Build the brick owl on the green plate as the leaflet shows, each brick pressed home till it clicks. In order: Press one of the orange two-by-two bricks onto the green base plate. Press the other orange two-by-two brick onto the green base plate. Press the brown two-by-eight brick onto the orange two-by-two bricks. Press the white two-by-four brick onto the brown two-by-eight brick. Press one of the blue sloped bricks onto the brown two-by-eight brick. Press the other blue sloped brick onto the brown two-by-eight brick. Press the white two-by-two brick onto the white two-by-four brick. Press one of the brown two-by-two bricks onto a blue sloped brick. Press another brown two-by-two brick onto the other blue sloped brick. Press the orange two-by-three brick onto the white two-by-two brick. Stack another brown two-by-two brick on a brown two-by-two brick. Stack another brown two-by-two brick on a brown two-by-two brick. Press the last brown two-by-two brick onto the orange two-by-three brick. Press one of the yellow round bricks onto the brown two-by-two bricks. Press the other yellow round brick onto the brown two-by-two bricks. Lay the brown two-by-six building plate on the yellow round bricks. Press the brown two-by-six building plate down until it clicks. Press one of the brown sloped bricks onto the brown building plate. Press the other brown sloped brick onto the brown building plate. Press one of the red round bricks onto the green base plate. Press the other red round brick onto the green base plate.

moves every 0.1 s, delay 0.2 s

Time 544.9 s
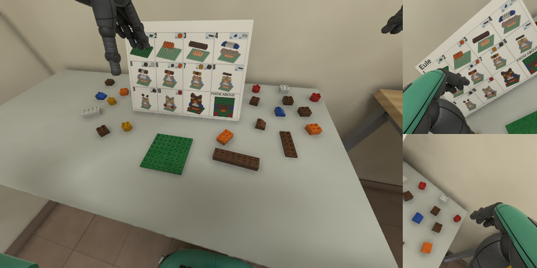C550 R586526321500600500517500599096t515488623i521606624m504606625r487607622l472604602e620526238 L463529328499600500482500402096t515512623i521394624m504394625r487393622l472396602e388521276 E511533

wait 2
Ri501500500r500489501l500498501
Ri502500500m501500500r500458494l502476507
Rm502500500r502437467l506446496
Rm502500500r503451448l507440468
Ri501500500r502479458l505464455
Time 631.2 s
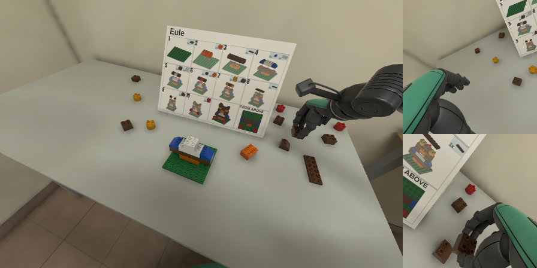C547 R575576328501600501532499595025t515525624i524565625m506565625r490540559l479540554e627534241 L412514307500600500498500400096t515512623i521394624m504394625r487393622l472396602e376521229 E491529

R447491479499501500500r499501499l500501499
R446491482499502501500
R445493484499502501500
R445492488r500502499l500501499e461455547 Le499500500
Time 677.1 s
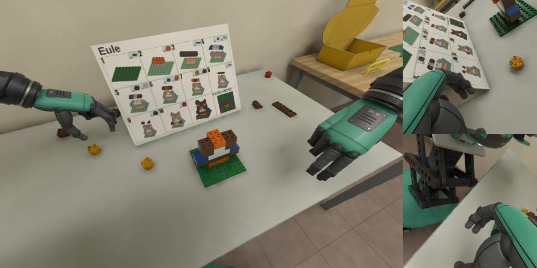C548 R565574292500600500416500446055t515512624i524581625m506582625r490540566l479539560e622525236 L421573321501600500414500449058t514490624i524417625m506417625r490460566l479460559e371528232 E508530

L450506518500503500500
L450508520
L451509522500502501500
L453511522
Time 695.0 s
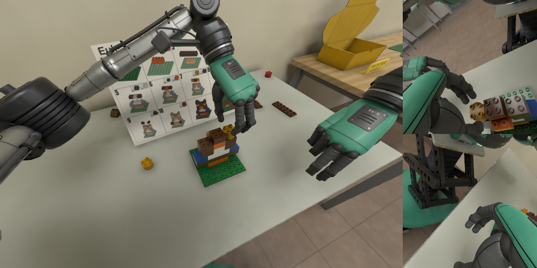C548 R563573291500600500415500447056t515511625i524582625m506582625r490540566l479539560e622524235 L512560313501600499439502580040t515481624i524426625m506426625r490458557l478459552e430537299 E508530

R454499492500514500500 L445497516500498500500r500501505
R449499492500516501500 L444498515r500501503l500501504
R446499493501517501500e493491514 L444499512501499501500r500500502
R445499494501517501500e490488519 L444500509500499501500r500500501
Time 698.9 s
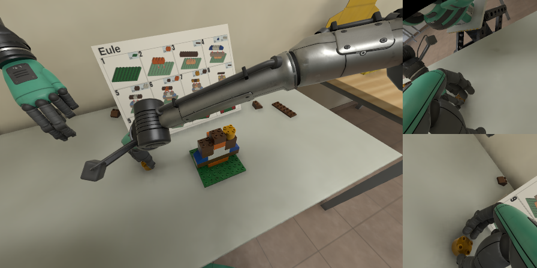C548 R455589306500600500422500563031t515523625i524569626m506569626r490540566l479539560e553507281 L415559312500600500432500574056t515489624i524418625m506418625r490460566l478461560e377528256 E508530

Rt502515496i499492498m500492497r500501498l500500498
Rt502524492i498489496m500489495r500500497l501500497
Rt502520494i499490497m500490496r500500497
Rt501518495m500491497r500500497l501501497
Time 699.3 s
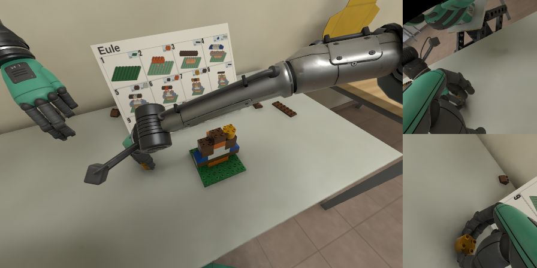C548 R455591306500600500422500563025t515525625i524565626m506566625r490540566l478539559e553510282 L415558312500600500432500573056t515489624i524418625m506418625r490460566l478461560e377528256 E508530

Ri499491498r500500497
R501495500500501500500t501517495m500492497r500500497l500500498
R503489499t501516496i498492498r500500497l500500498
R509484499500503500500t501515496i498493498m499493497l500500498
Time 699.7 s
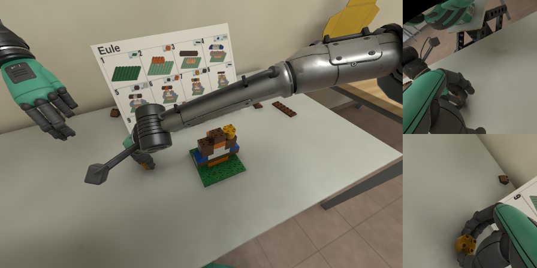C548 R455591306500600500422500563024t515526624i525565625m506566625r490540561l479540555e553510283 L415558312500600500432500573056t515489624i524418625m506418625r490460566l478461560e377528256 E508530

R516481500500506500500t501513496r500501497l500501498
R524477500500508500500t501513497i499494498m500494498l500501498e520483492
R531475500500510500500e525480489
R536472500500512500500t501516496i499492498m500493498r499501499l500501499e532480486
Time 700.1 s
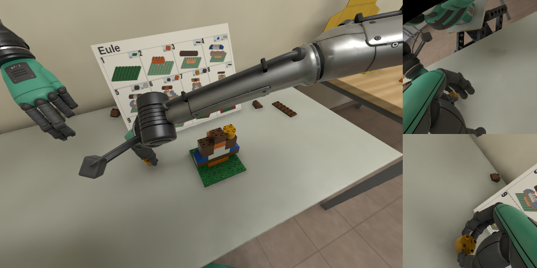C548 R460584306500600501427500568025t515526624i524565625m506566625r490541558l479541553e557507281 L415558312500600500432500573056t515489624i524418625m506418625r490460566l478461560e377528256 E508530

R540471499499513500500t502518495m500492497e533481483
R541469500499514500500t502517495r500501499
R541468500500514500500r500502499
R539470499500514499500t501515496 L500500499
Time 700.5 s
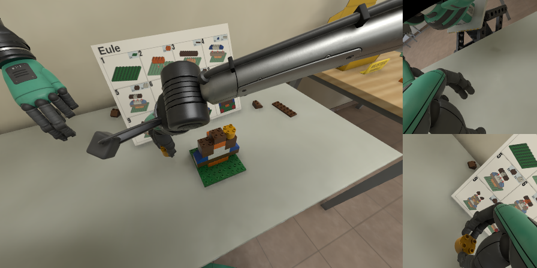C548 R476572306500600500440499580025t515526624i524565625m506566625r490542557l478542551e570499275 L415559312500600500432500573056t515489624i524418625m506418625r490460566l478461560e377528256 E508530

R537472499499513499500e527488478
R532477500499511500500e523491480
R526483500500508500500e518495484
R517493500500506499500e511496490
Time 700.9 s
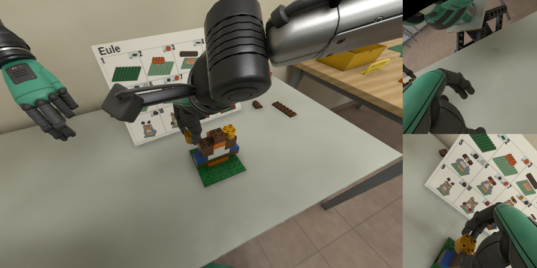C548 R491562306500600501455499589025t515526624i524565626m506566625r490543556l478542551e584493266 L415559312500600500432500573056t515489624i524418625m506418625r490460566l478461560e377528256 E508530

R510501500
R505503500
R502501500500501500500
hold
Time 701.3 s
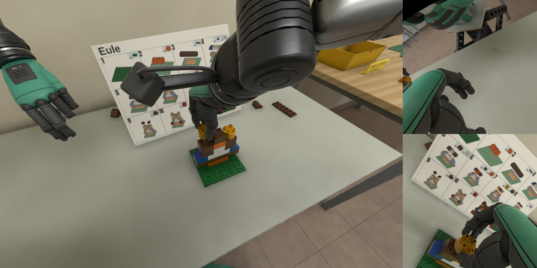C548 R499558306500600500463500593025t515526624i524565626m506566625r490543556l478542551e590491262 L415559312500600500432500573056t515489624i524418625m506418625r490460566l478461560e377528256 E508530

hold
hold
hold
R497502501500499500500
R495503501
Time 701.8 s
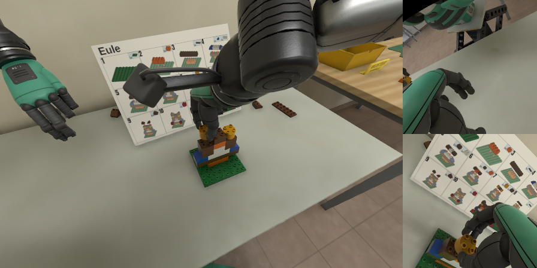C548 R499558306500600500464499593025t515526624i524565626m506566625r490543556l478542551e590492261 L415559312500600500432500573056t515489624i524418625m506418625r490460566l478461560e377528256 E508530

R496503500500499500500
R499502500t502514496m499493497
R500505499
R501508499
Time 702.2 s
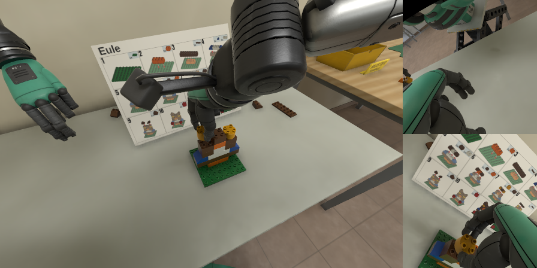C548 R498559306500600500463500593025t515526624i524565626m506566625r490543556l478542551e589492262 L415559312500600500432500573056t515489624i524418625m506418625r490460566l478461560e377528256 E508530

R502510500t502517495m500492497
R502510500t502519495i498490497
R502508500m500491497
R501506500
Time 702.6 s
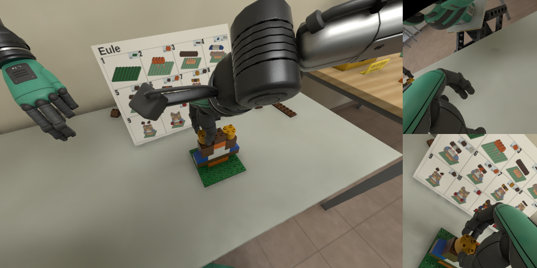C548 R498563306500600500463500593024t515526624i524565625m506566625r490543556l478542551e589493263 L415559312500600500432500573056t515489624i524418625m506418625r490460566l478461560e377528256 E508530

R500504501
R499503502
R500506501
R500510499t501518495i499491497m500492497e497500502
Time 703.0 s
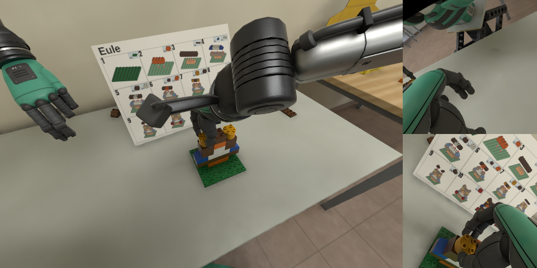C548 R498565307500600501463499593024t515526624i524565625m506566625r490543556l478542551e589494264 L415559312500600500432500573056t515489624i524418625m506418625r490460566l478461560e377528256 E508530

R501510498
hold
Rt502520494i498490497m500491497
Rt502523493i498488496m500489496
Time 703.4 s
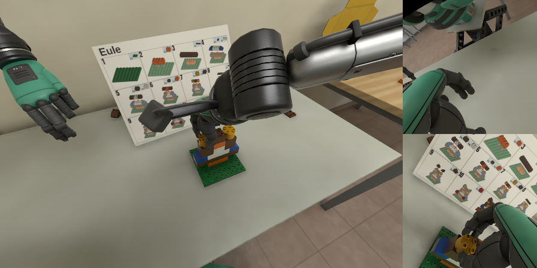C548 R498567307500600501463499593024t515526624i524565625m506566625r490543556l478542551e588494265 L415559312500600500432500573056t515489624i524418625m506418625r490460566l478461560e377528257 E508530

Rt502518495i498491497m500492497
R501503499t500506499i500497499m500497499
R501500499t500499500i500501500m500501500
Rt500498500i500501500m500501500
R500499499t500498500i500501500m500501500
R500494499t500498500i500502500m500502500
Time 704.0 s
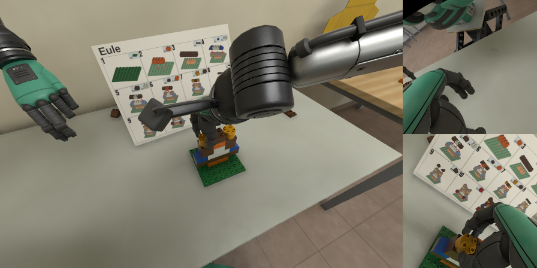C548 R499566307500600501463499593027t515525624i525567625m506567625r490543556l478542551e589494264 L415559312500600500432500573056t515489624i524418625m506418625r490460566l478461560e377528256 E508530

R500488500t500494500i500507500m500506500r500499501l500499501
R500484500t500491500i499510500m500510500r500499502l500500503
R500483500t500493500r500498506l501498505
R500485500r500499504l500499503
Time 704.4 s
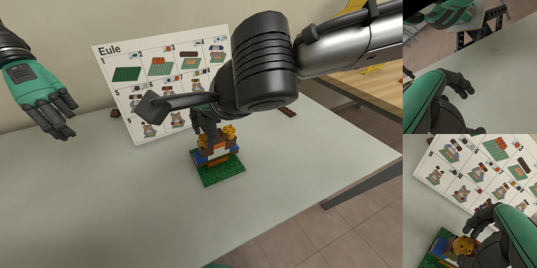C548 R499563307500600500463499593036t515521624i525572625m506572625r490542557l478541552e589494264 L415559312500600500432500573056t515489624i524418625m506418625r490460566l478461560e377528256 E508530

R500489500i500502500r500497504l501498503
R500494500r500498503l501499503
Rr500499503l501499503
hold
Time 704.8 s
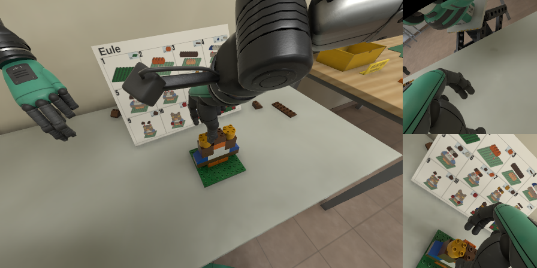C548 R498558307500600501463499593048t514515624i524578625m506579625r490540562l478539557e590492262 L415559312500600500432500573056t515489624i524418625m506418625r490460566l478461560e377528256 E508530

Rr500501502l500500501
hold
Rt500497501i499504501m500495499
Rt501489502i497513502m499483489
Rt501480501i495521500m499470471
Rt500478498i494520498m501472457
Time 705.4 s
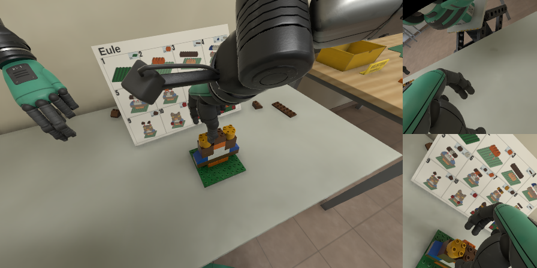C548 R498558307500600501463499593049t514514624i524579625m506577625r490540566l479539559e590492262 L415559312500600500432500573056t515489624i524418625m506418625r490460566l478461560e377528256 E508530

Rt500485497i494513497m501485464
Rt500492498m501496481
Rm500500493
Rm500500498
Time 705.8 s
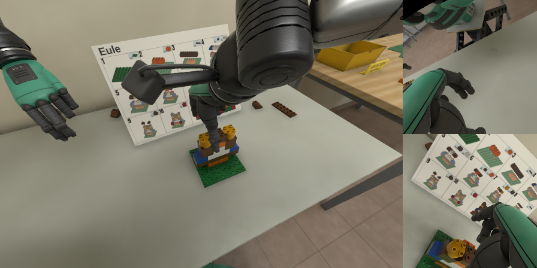C548 R498558307500600500463499593069t515490623i516605624m506544578r490540566l479539559e590492262 L415559312500600500432500573056t515489624i524418625m506418625r490460566l478461560e377528256 E508530

R501499500t500507502i500498501
R505498503500503500500t500512502i500492502
R510497508500506500500t500511501i500489501
R518497513500509500500t500510499i500488500e504497494
R524498518500512500500t500508495i500489494
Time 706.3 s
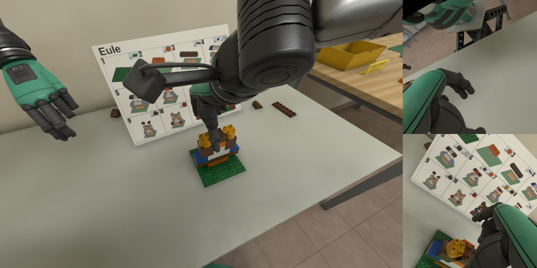C548 R499558307500600500463500593067t515491624i515604624m506544574r490540566l479539559e590492262 L415559312500600500432500573056t515489624i524418625m506418625r490460566l478461560e377528256 E508530

R529498522500516500500t500510489i500488486
R533500525500518500500t500506491i500496492
R535500527500519500500i500497493
R536500527500519499500t500502496i500500499e504501497
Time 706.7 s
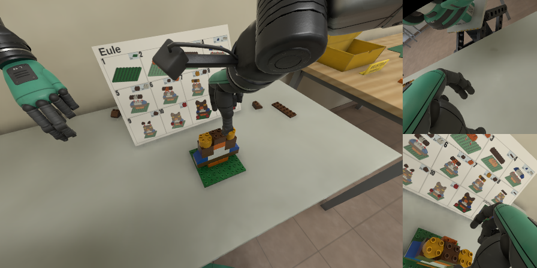C548 R509557315500600500481500598040t515508620i515583619m506544574r490540566l479539559e593492260 L415559312500600500432500573056t515489624i524418625m506418625r490460566l478461560e377528257 E508530

R535499527500519499500t500507498i501493498m500500499r500500499e502500498
R535499527501519500500t500502496i500499497m501500500r500500501e500501500
R535500527501519500500t500503500i500497499m500500499r500501500e501502501
R535502526500519499500t500508498i501493498m500500497r500501498l500501498e500503503
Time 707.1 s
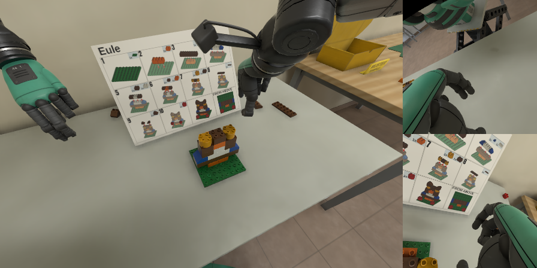C548 R524557326500600500509500600034t515513613i515580613m506544574r490540565l479539559e595493258 L415559312500600500432500573056t515489624i524418625m506418625r490460566l478461560e377528256 E508530

R535504526500519500500t500499498i500502499m499500500r500500501l500500501e497504506
R535507527500519500500t500496498r500499501e496505507
R535510527500519499500m500500502e495506509
R535515527500519499500e494508511
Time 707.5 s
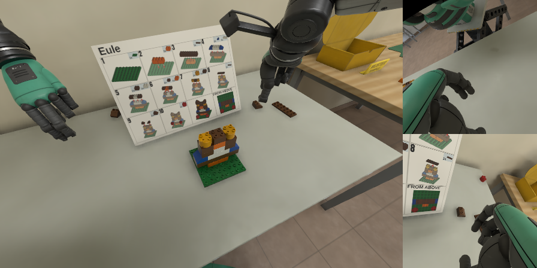C548 R539558338500600500537500593025t515519610i516575610m506544572r490541565l478539558e595495260 L415559312500600500432500573056t515489624i524418625m506418625r490460566l478461560e377528256 E508530

R535519527501519500500
R535526526501519500500
R535530526500518500500
R533532526500518500500
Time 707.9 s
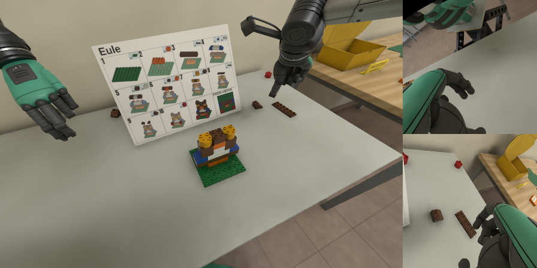C548 R554564350500600500561500579034t515513610i515580610m506544574r490540566l478539560e593498265 L415559312500600500432500573056t515489624i524418625m506418625r490460566l478461560e377528256 E508530

R532533524501517499500e491529519 Le500500500
R529533522501515499500
R525530518501513500500
R519524515501511500500
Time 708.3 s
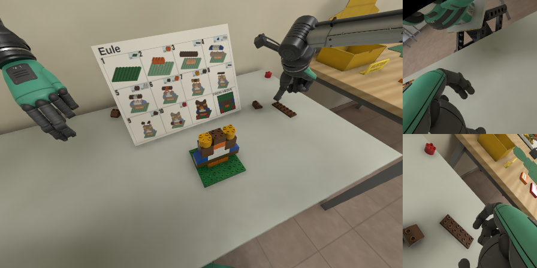C548 R568577361500600500580500560034t515513610i515581610m506544574r490540566l478539560e589508272 L415559312500600500432500573056t515489624i524418625m506418625r490460566l478461560e377528256 E508530

R512518510500507500500
R507513506500504500500
R503507502
hold
